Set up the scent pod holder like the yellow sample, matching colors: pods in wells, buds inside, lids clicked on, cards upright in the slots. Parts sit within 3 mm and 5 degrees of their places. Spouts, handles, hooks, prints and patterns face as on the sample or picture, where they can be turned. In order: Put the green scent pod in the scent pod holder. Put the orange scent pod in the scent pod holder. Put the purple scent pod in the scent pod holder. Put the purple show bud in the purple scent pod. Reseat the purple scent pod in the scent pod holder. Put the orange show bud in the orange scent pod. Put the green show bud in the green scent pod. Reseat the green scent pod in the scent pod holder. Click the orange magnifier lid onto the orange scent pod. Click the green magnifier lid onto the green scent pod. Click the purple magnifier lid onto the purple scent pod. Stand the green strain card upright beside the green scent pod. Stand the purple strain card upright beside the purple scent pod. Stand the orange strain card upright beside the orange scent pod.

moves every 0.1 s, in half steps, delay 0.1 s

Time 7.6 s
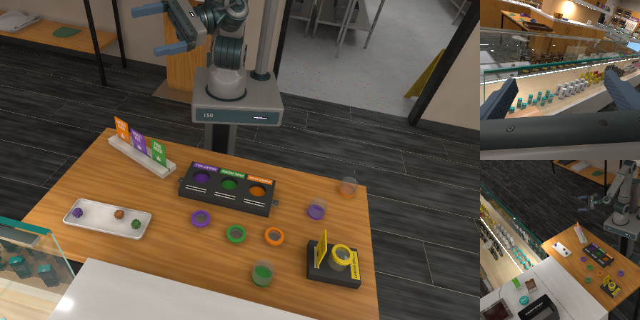C543 R452573426418507444446462575110e504528537

hold
R500504500
R500514500e500514500
R500526500e501530502
R500538500e500540500
R500548500e499540496
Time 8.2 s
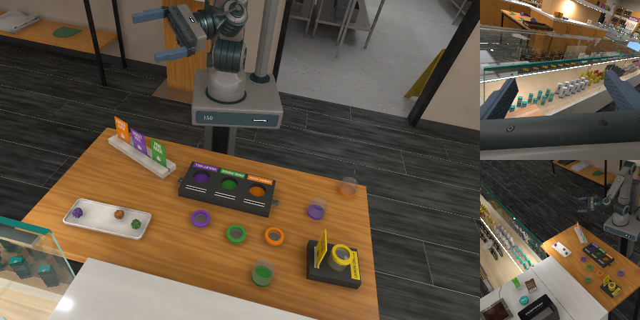C543 R452577426418507444446462575110e504530537

R500552500e498540494
R500546500e499540496
R500540500e500540500
R500540500e500542500
R500542500e500542500
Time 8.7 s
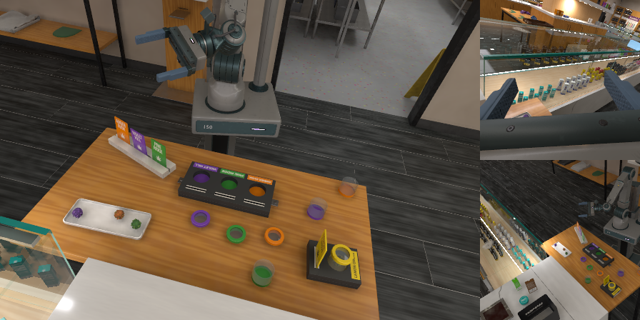C543 R453590426418507444446462575110e504541536

R500540500e500542500
R500540500e501542502
R500540500e501542502
R500540500e500542500
R500540500e500542500
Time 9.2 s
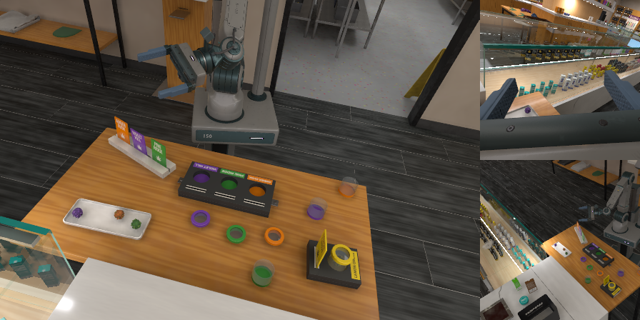C543 R453601426418507444446462575110e504553536

R500540500e501542502
R500534500e501542504
R500522500e502536506
R500510500e501518504
hold
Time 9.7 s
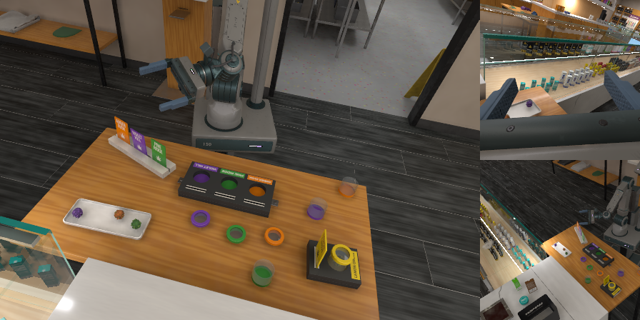C543 R453609426418507444446462575110e504564537

hold
hold
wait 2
R501500496
R505502488502498501500
R515504477505496503500
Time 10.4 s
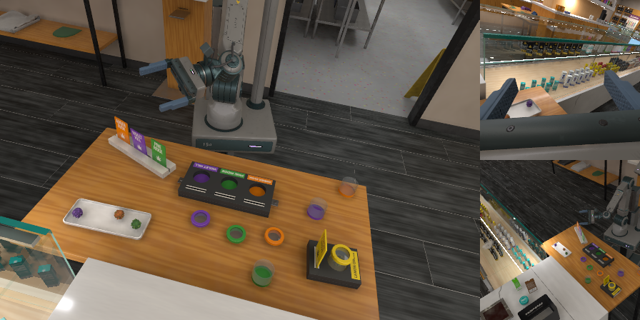C543 R453609425418507444446462575110e504564536

R524508465507494504500
R531510452511492503500
R538514442514490505500
R548520433516488506500
R558530422518486506500
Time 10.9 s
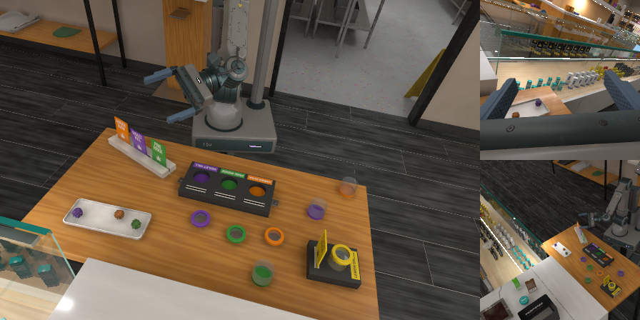C543 R459612415421510439443454568110e503563528

R565536416519484503500
R572544412519484503500
R580552412521482501500e489514412
R588560410522480498500e480518408
R589564414524478496500e475524405
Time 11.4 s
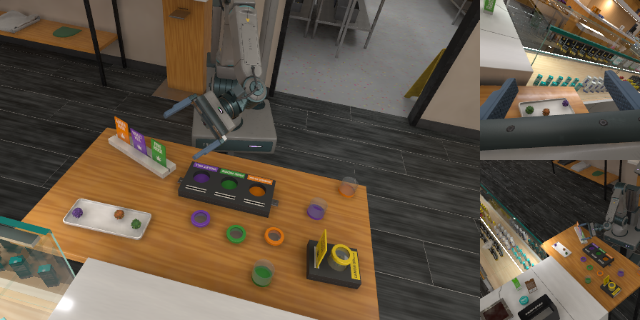C543 R478622393430519431436441549110e502565506

R598572416525476491500e477530405
R599574422524478489500e475538405
R597572429523478486500e471544406
R595568435523478484500e466550410
R590562443521480480500e462556413
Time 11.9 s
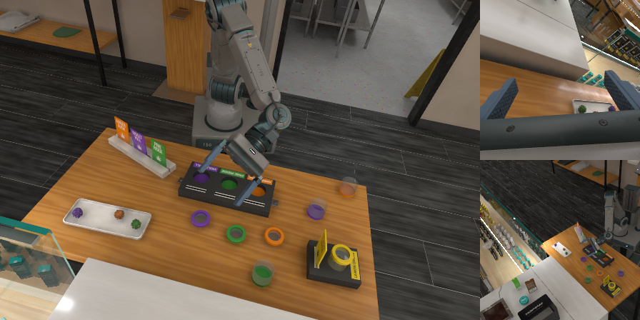C543 R504641371446540426424439522110e495574480

R583558447521482478500e459560418
R574550451518482474500e459564424
R565542456517484473500e457568433
R553534459517486473500e459570439
R542528462516488473500e459570447
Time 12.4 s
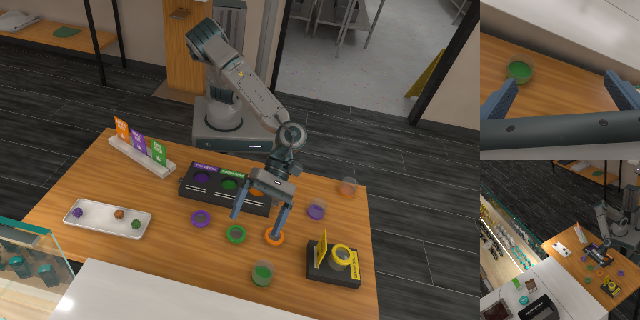C543 R525656357470563428411455498110e485590459

R532522465513490472500e461568455
R520518468511492472500e462566460
R510514468512494474500e464564466
R502512470510496475500e468558473
R497510474508498477500e473552478
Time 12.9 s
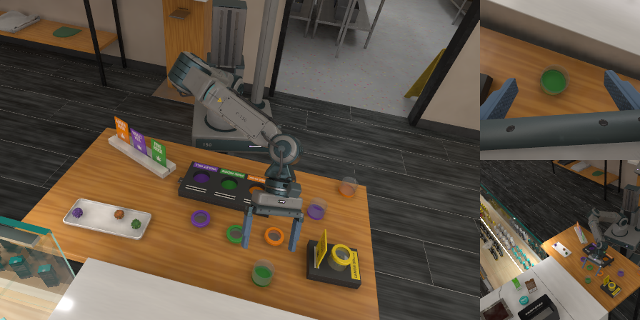C543 R533662348493577436403480486110e475609447

R494508479506498482500e477546483
R491506482504498484500e480540487
R492506486503500487500e485532490
R493504489504500491500e490522492
R496502493502500493500
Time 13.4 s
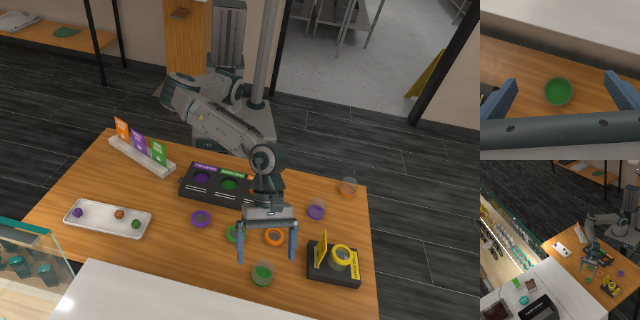C543 R532664342507580441401497484110e469620442

hold
R500500500
hold
hold
R505508503500500500466
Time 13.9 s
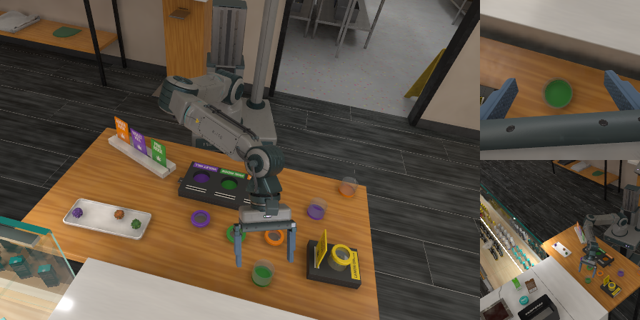C543 R531664341510581442401500484110e468622442

R510516506
R510526506
R508536506
R505544505e495520495
R505546503e494524493
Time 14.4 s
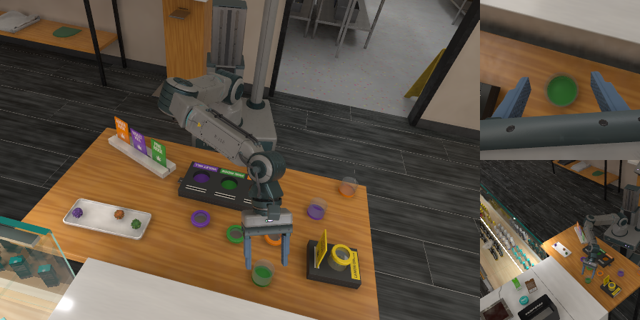C543 R533671342510581442401500484076e468623441

R502544501
R502540501
R500532500
R500520500
R500510500
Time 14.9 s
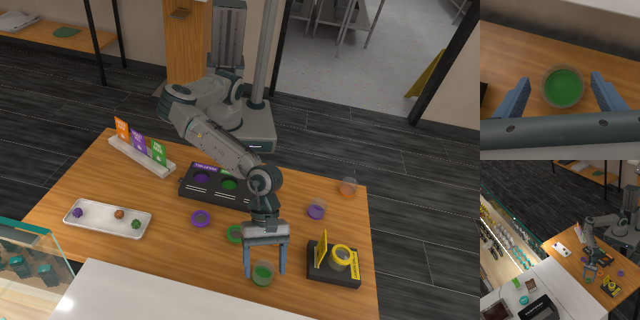C543 R534681343510581442401500484076e467628440

R500504500
hold
R500500500500500500472
hold
hold
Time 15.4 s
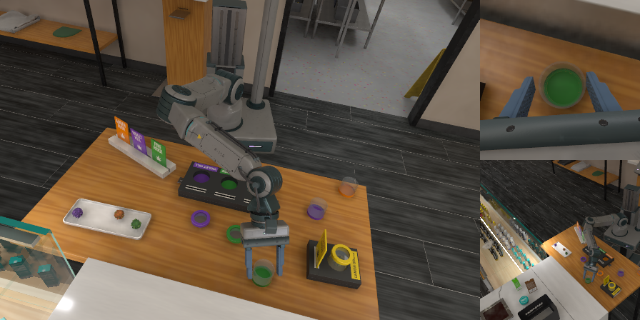C543 R534682343510581442401500484052e467628440

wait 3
R501490502
R499478504
R493464520e487482512
R486458539e471472524
R474458567500502500500e455458541
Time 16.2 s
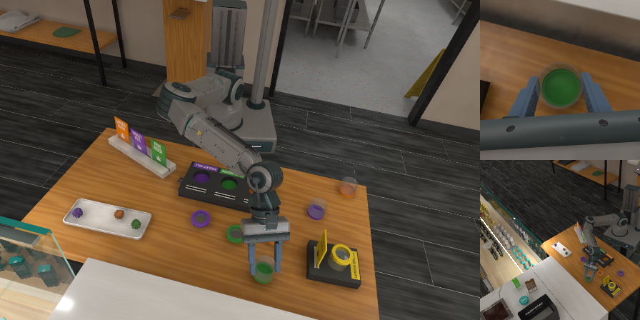C543 R533678344510581442401500484051e466626441

R467460587e444450554
R464464597500502500500e440452562
R462470599502504499500e441456566
R463478601502504499500e444458569
R461482603e447462572
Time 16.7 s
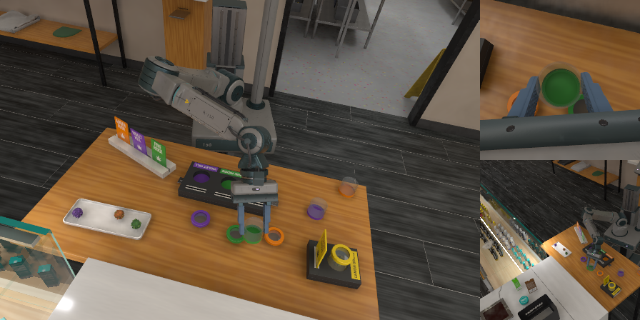C543 R525668366508580441401500486051e451614456

R461484603502504499500e450466576
R461488603e453472579
R461492603e456476582
R461498602500504500500e456482582
R463508595e460492575
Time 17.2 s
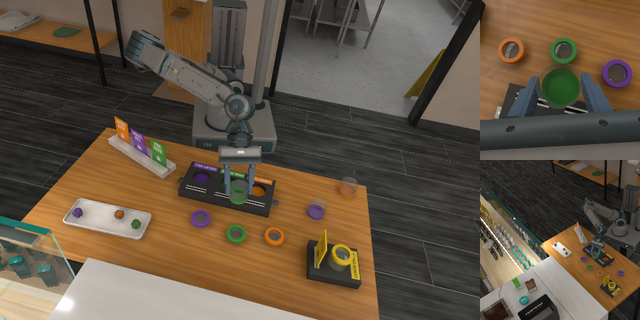C543 R515664394507581441401501489051e438605477

R470516582e465500563
R482524555502502499500e477506537
R490528525
R496522507
R499510502
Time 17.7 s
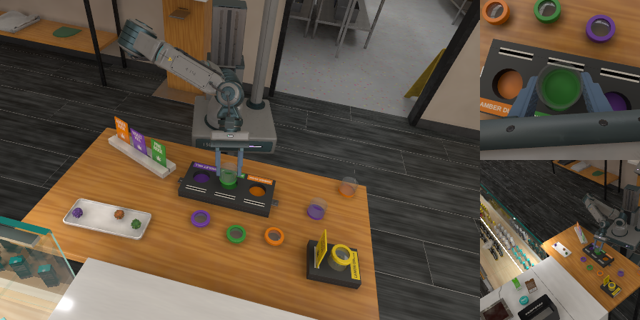C543 R508668412506581441400501491051e430605490

R500504500
hold
hold
hold
R501502502
R503504505
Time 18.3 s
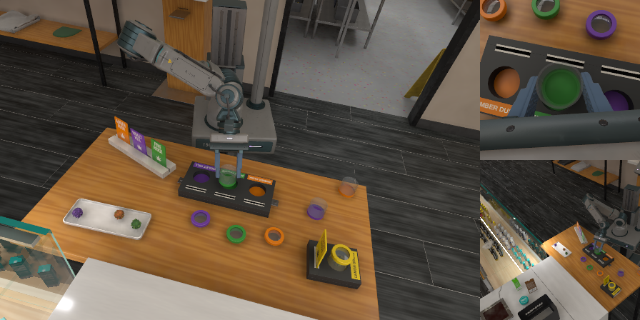C543 R508670412506581441400501491051e430605490

R506506507
R506508507
R504508507
R503508505
R503510503
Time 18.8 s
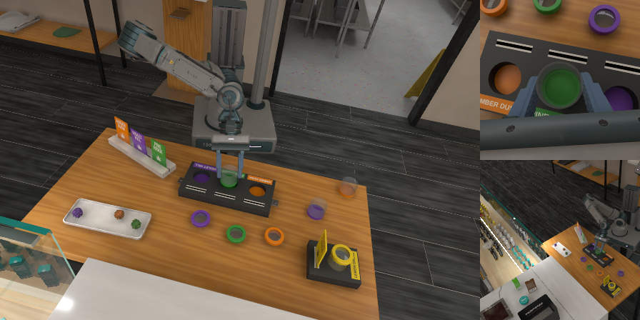C543 R509672414506581441400501491051e430605489

R502510501
R501510502
R501510502
R500512500
R500512500
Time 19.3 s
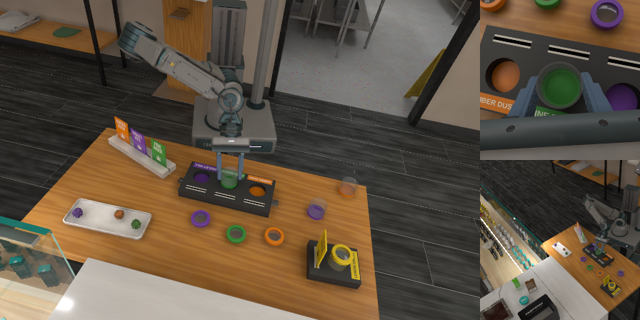C543 R509674414506581441400501491051e430606488

R500510500
R500510500
R500510500
R500512500
R500512500
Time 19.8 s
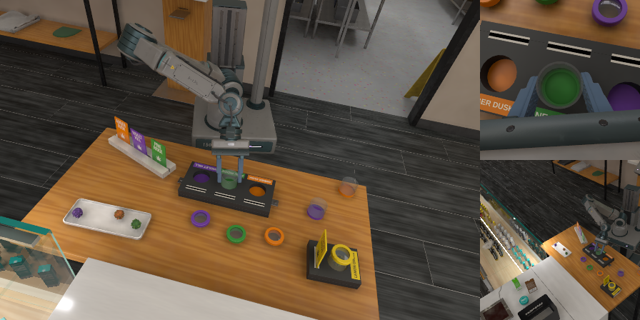C543 R509678414506581441400501491051e430606487

R500510500
R500500500
hold
hold
hold
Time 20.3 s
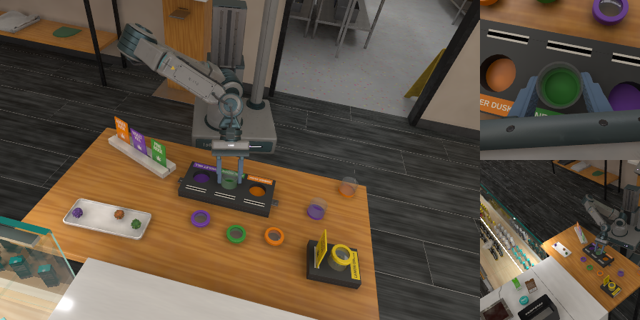C543 R509678414506581441400501491051e430606487

hold
hold
R500500500500500500517
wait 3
R500494500
R500484500
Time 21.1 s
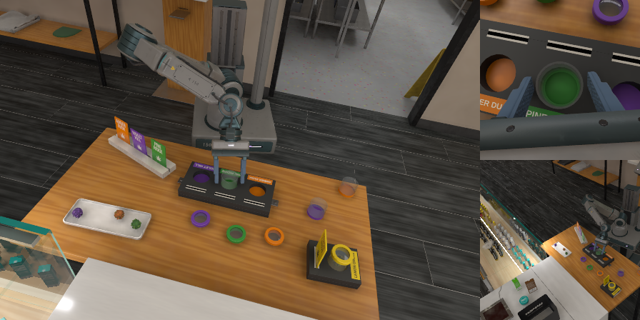C543 R509678414506581441400501491068e430606487

R506470500500498500500
R517456502500496500500
R540448502500492500500
R569448504501486502500e532478473
R592454502501480502508
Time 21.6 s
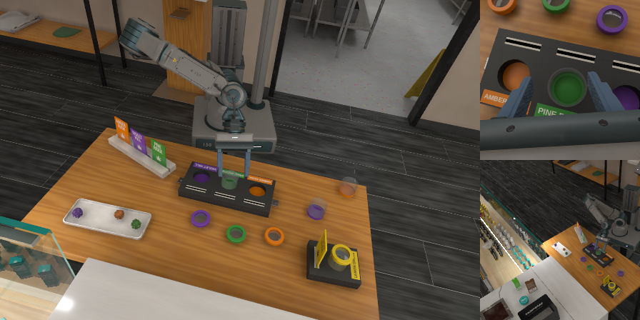C543 R513669415508581441401501488068e433602488

R600466504500478500500
R603478506500478500500
R607486505500478500500e561488440
R609492506502478499500e564494437
R607496506502478499500e567494443
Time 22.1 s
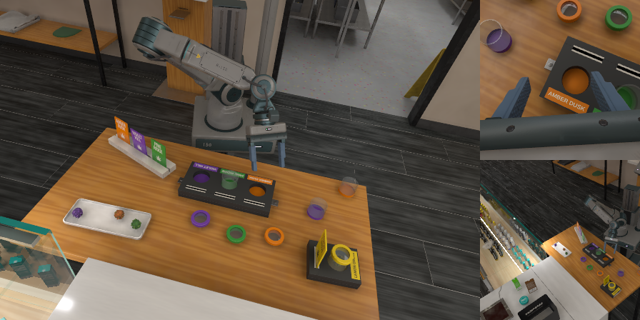C543 R540661416518581444405500469076e447597475

R605498505500478500500e570496446
R607502505500478500500e570502446
R607506506499478498500e573506447
R607508506499478498500e574510451
R605512507500476500500e576516453
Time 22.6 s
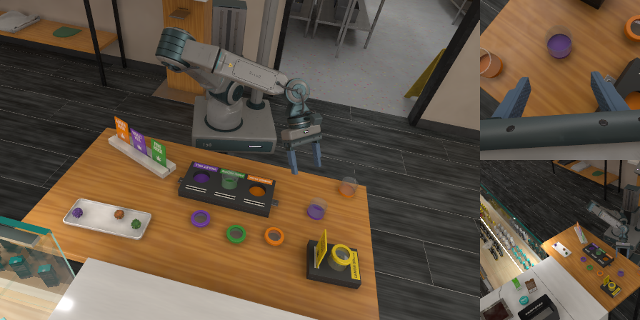C543 R569661417529581450413500451076e467597460

R603516507500476500500e577520455
R601520506500478500500e577524457
R597526505500480500500e576530459
R580528505500484500500e563530466
R555526504500488500500
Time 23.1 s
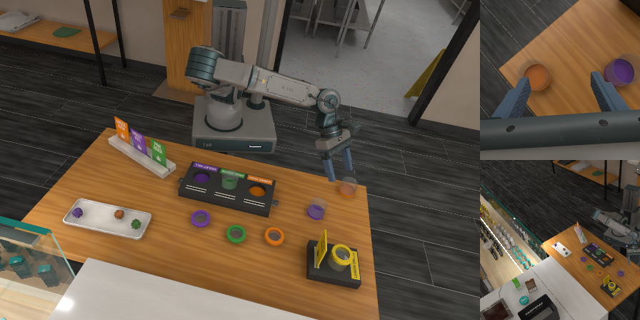C543 R597666419538582457425500434076e488602448

R532522502
R515518500499496498500
R504510501
R500504500
hold
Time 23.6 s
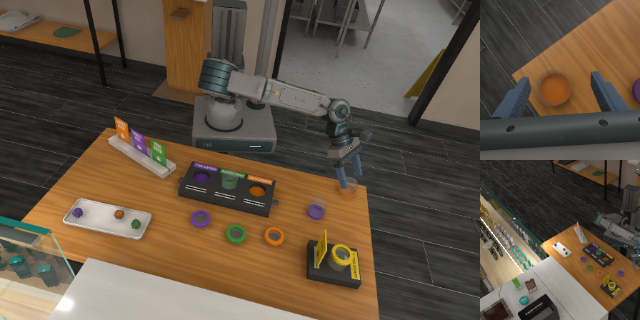C543 R605672419541582459429500429076e495606444

hold
hold
R503504503
R506510507
R508520508
R507530504
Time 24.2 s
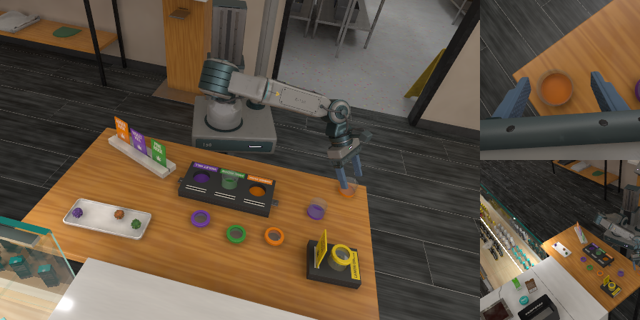C543 R606673420541582459429500429076e496607444

R505534503
R502532501e508516490
R501524502e506514490
R500516500e502510493
hold
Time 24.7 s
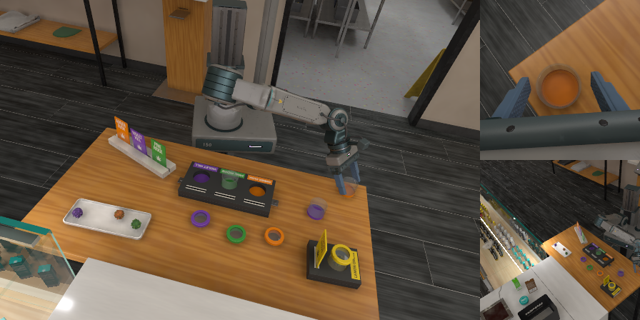C543 R607681421541582459429500429076e498610441

R500504500
R500500500500500500472
hold
hold
hold
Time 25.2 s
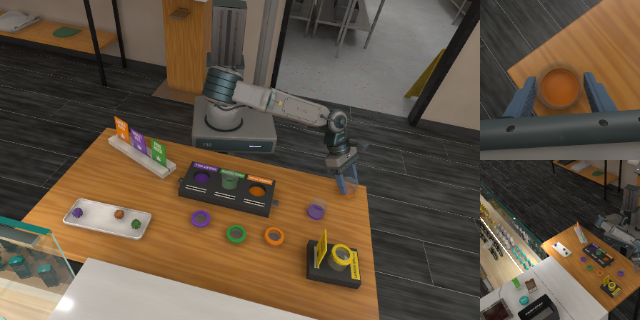C543 R607682421541582459429500429051e499610441

hold
hold
R498490501
R496478499
R479466497500504500500
R457460495500508500500
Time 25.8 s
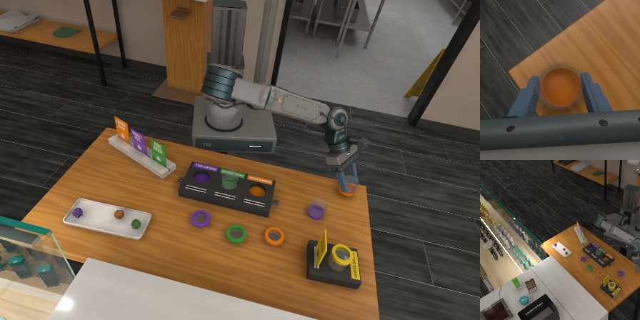C543 R606679421541582459429500429051e498609442

R429458490500512500500e436472525
R407462486500514500500e420476532
R396470484500516500500e413476538
R394476485500516500500e414478542
R392480483501518502500e415482546
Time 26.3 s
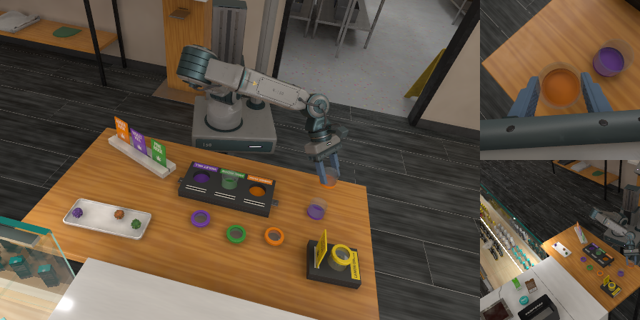C543 R585669418536581454421500439051e480602450

R390484484501518502500e416488549
R392488483500518500500e418494551
R392490483500518500500e419498553
R390496484500518500500e423502554
R392502483500516500500e428506555
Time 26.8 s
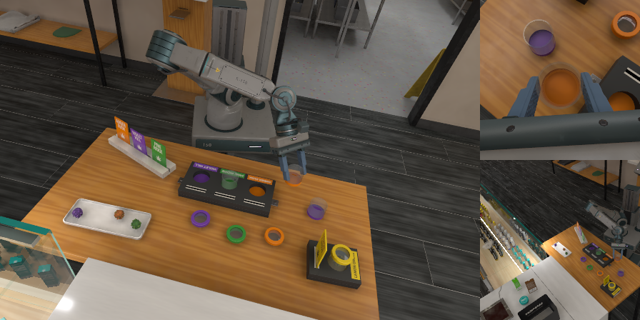C543 R555666413527582449412500453051e458599463

R400510483500516500500e436512548
R411518486501514502500e446516539
R442526493501510502500
R472528497
R493522498500502500500
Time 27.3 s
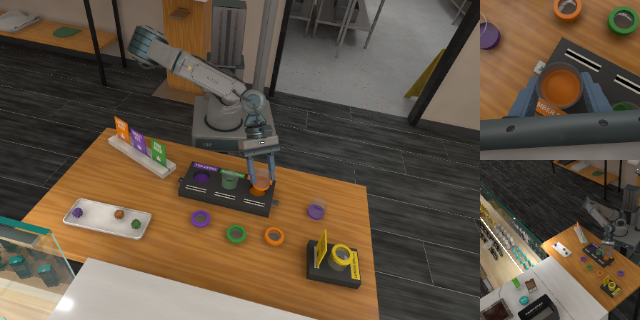C543 R533670410521582446407500463051e442602474

R498512499
hold
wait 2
R500502500
R498504501
R496506499
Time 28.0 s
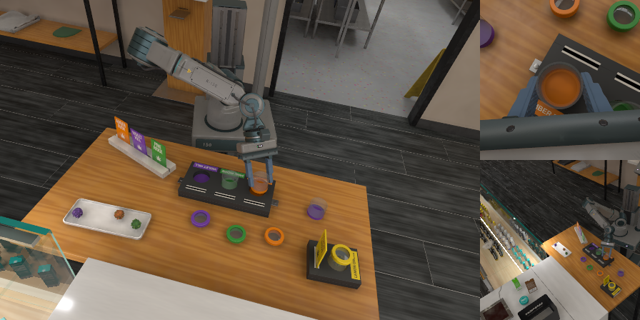C543 R533672410521582446407500464051e442603474

R494506500
R496506499
R500508500
R500510500
R500512500
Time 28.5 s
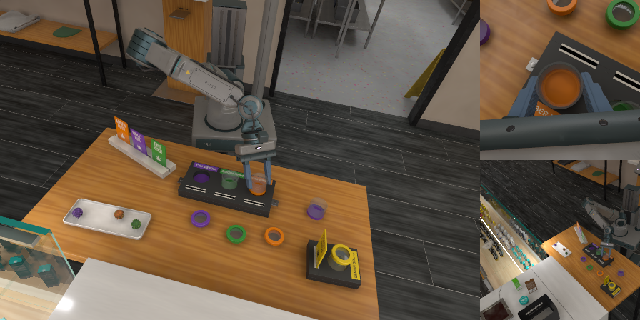C543 R532675410521582446407500464051e441604474

R500512500
R501510502
R501510502
R500510500
R500512500
